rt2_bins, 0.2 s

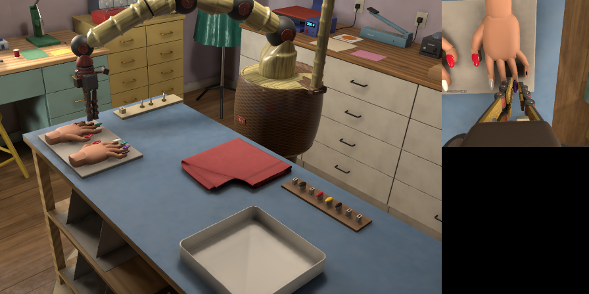R 800 -166 867, -1 1 -100, 19 -98 -1, 13. Camera 1233 1491 1661, -47 -74 -49, -85 52 3

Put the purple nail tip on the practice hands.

0 128 128 128 128 128 128 239
